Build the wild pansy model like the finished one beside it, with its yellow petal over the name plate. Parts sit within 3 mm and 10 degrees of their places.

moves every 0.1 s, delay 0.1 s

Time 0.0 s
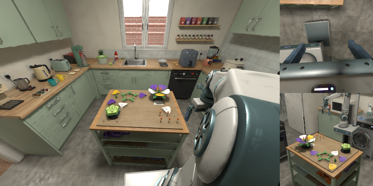C537 R576603328500600499600500505110e527525257

hold
B500500501
B500500505
B500500511
B501500518
B501500524
B501500529
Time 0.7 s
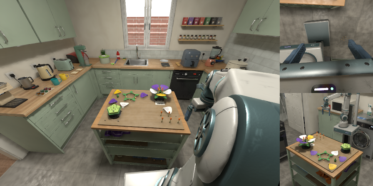C537 R576603328500600499600501505110e527525257

B501500533
B501500538
B501500543
R499500500 B501500548
B502500552
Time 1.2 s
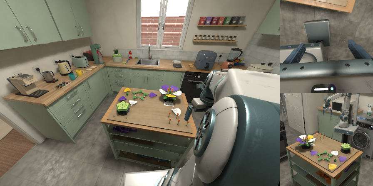C537 R576603328500600499600501505110e527525257

B502500556
B502500560
B502500564
R500500500 B502500568
B502500572
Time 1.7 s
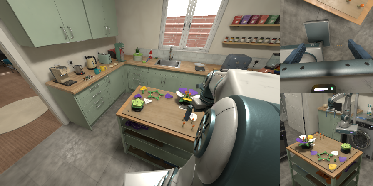C537 R576603328500600499600500505110e527525257

B502500575
B502500578
B502500581
B503500583
B503500584
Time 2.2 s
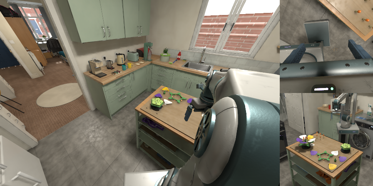C537 R576603328500600499600501505110e527525257

B503500586
B502500587
B502500588
B503500588
B503500589
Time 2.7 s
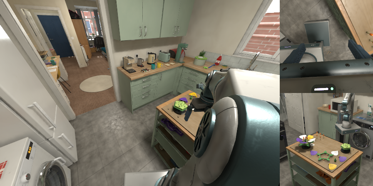C537 R576603328500600499600500505110e527525257

B503500588
B503500588
B503500586
B502500585
B502500583
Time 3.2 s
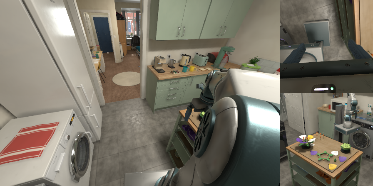C537 R576603328500600499600500505110e527525257

B503500581
B503500579
B502500576
B502500573
B502500569
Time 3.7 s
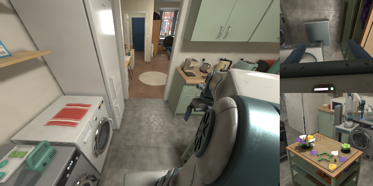C537 R576603328500600499600500505110e527525257

B502500566
B502500562
B502500557
B502500553
B502500548
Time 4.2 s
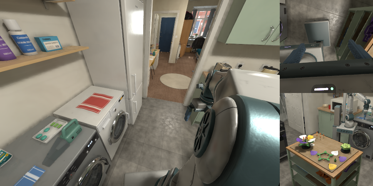C537 R576603328500600499600500505110e527525257

B502500544
B501500538
B501500533
B501500528
B501500523
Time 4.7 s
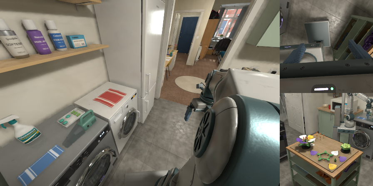C537 R576603328500600499600500505110e527525257

R501500500 B501500518
B500500512
B500500507
B500500501
B502500496
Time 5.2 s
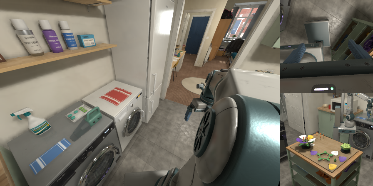C537 R576603328500600499600500505110e527525257

B503500490
B505500484
B507500478
B509500473
B510500469
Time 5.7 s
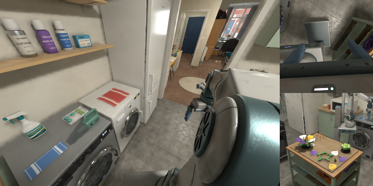C537 R576603328500600499600500505110e527525257

R501500500 B511500465
B513499461
B515499456
B516499451
R500500500 B517499448
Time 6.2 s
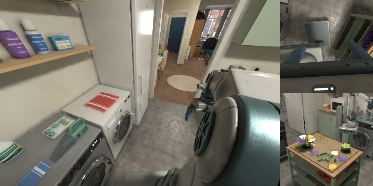C537 R576603328500600499600500505110e527525257

B519499443
B521499440
B522499436
B522498432
B523498428
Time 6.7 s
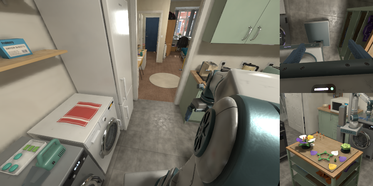C537 R576603327500600499600500505110e527525257

B524498426
B526498425
B526498422
R501500500 B527498420
B527498418
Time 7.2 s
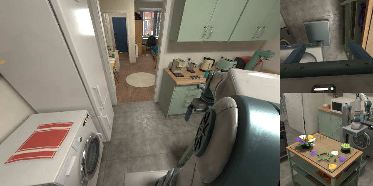C537 R576603327500600499600500505110e527525257

B528498416
B528497415
B529497414
B529497414
B529497415
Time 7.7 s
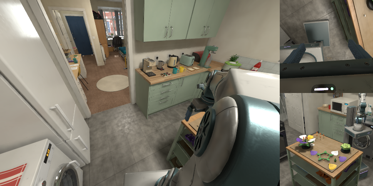C537 R576603327500600499600500505110e527525257

B528497415
B528497416
B528497416
B528497417
B528497418
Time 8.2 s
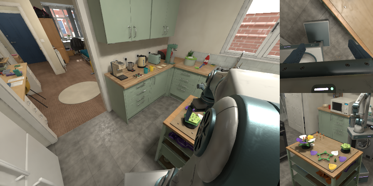C537 R576603327500600499600501505110e527525257

B527497421
B526497422
B525497425
B524497427
B523498431
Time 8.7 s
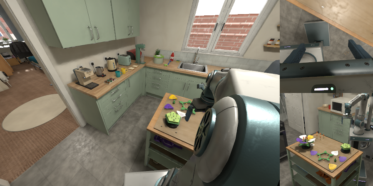C537 R576603327500600499600501505110e527525257

B523498434
B522498437
B520498439
B518498444
B517498448
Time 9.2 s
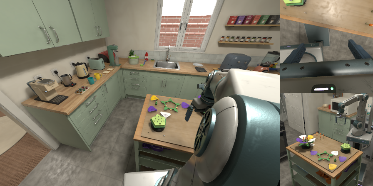C537 R576603327500600499600501505110e527525257

B516498452
B515498457
B513498461
B511498466
R499500500 B510498470
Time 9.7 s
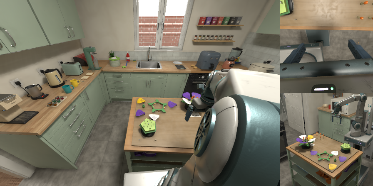C537 R576603327499600499600501505110e527525257

B509499475
B507499480
B505499484
B503499488
B501499492
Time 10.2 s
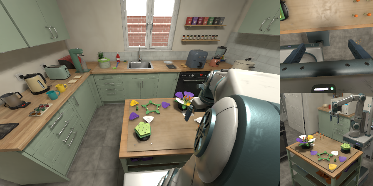C537 R576603328500600499600501505110e527525257

hold
hold
hold
hold
hold
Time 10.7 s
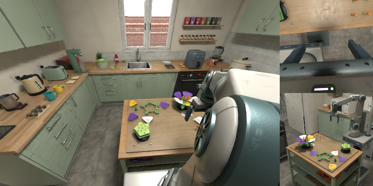C537 R576603328500600499600501505110e527525257

hold
hold
R496495505500499500460 B500500500
R490492513500497500460
R482494525500494500460
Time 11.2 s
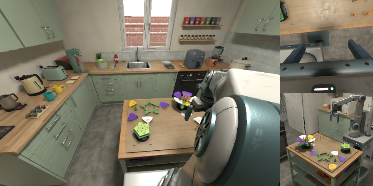C537 R575602328500600499600501506110e527525257

R474499537500492500472
R468509544500489500500
R466517547500486500500
R466523547501483500500
R467527547501482501500
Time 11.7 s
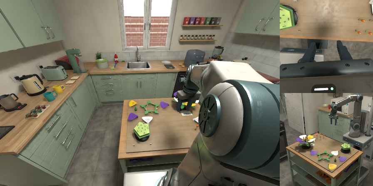C537 R562604348500600499597500523052e534525267

R467529545501481501500
R468530545501480500500
R468532544501479500500
R468533544500478500500
R469534544501478500500
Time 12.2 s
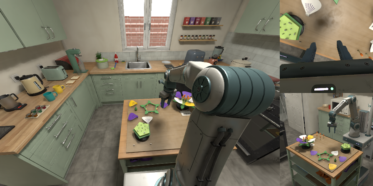C537 R544620372500600499583501556052e543529290

R469534543501479500500
R470534543501479500500
R470535543501479500500
R470536543501481500500
R470536542501482500500e496539547
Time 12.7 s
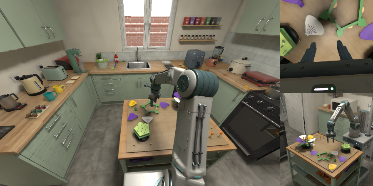C537 R528638395500600499555501584052e545543318

R470535542501483500500
R472534541501485500500
R475531536501489500500
R480526530501492500500
R486517522501495500500
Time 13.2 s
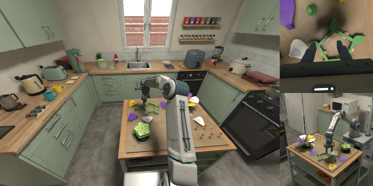C537 R512657417500600499529501596052e540565340

R492511515501497500500
R496505507
hold
hold
hold
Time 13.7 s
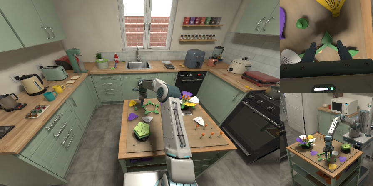C537 R507662424500600500524500597052e536574346

R502507501
R503514501499500499500
R503522501499501499500
R502525500
R501522500
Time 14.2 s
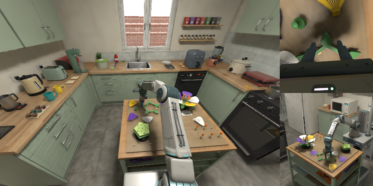C537 R508668424501600499524501597052e536576348

R501515500
R500507500
hold
hold
R500500500500500500460
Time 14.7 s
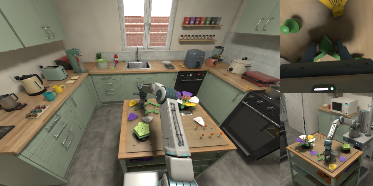C537 R509674424501600499525500597052e536579349

R500500500500500500460
R500500500500500500467
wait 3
R500494499
R500487497500502500500
R499477489500506500500
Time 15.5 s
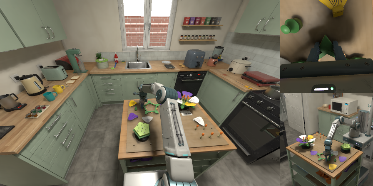C537 R509674424501600499525500597033e536579349

R497470480500510500500
R494465469500516500500
R492464460500522500500
R491466454500527500500
R491470449499530500500
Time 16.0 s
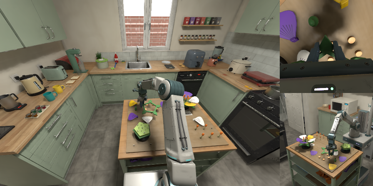C537 R506658412500600500548500588033e535561338

R490476446499531500500
R490482445500530500500
R490490444500527500500
R491499447499524501500
R492509456499518501500
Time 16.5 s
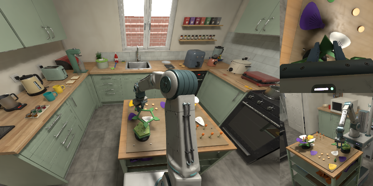C537 R501647383500600501586499550033e530540315

R494515468499512500500
R496516481499506500500
R498513492
R500507498
hold
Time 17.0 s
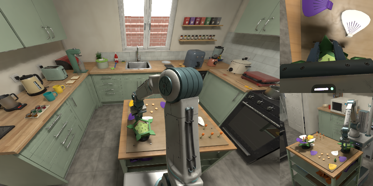C537 R498653368500600500595500532033e528537308

hold
R501504500
R503508500499500499500
R502508500
R501507500
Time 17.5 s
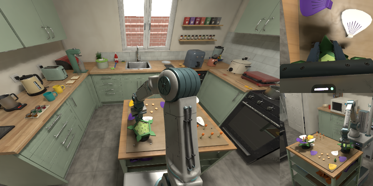C537 R498656368501600499595500532033e527537310

R500506500
R500506500
R500505500
R501504500
hold
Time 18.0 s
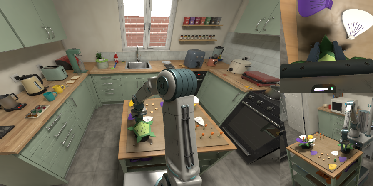C537 R498659368501600499595500532033e527539312

hold
hold
R500505499
R500510499
R500509500
R500504501500500500511
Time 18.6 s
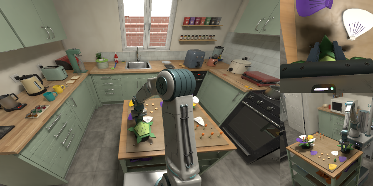C537 R499662368501600499595500532033e527540313

hold
R500500500
R500492499
R501484501499500500500
R509479508495503500500
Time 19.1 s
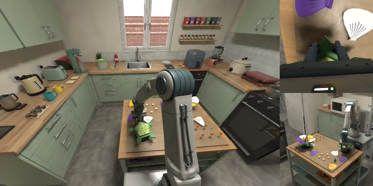C537 R499661368501600499595500532044e527540313

R519478515490507499500
R529486523482512498500e515517528
R534496526477515497490e515531544
R531510524478514496500
R523519517482511495500
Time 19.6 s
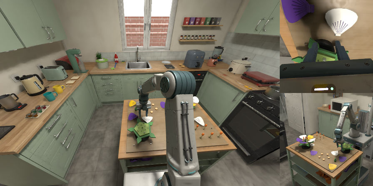C537 R510653377501597475599503516036e533546323

R514519509489507496500
R508515505494504498500
R504508501
hold
hold
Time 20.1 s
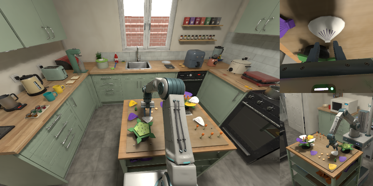C537 R517661382501590457600500504034e534559336

hold
R501503496
R501507490
R502512483499501499500
R503516479499501499497
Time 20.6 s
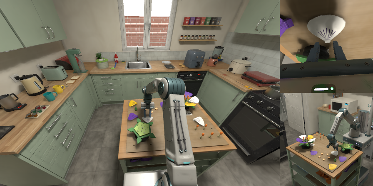C537 R517663380501590457600500504034e534558335

R503518482
R502518486500500500497
R501515491
R500511494
R500505497
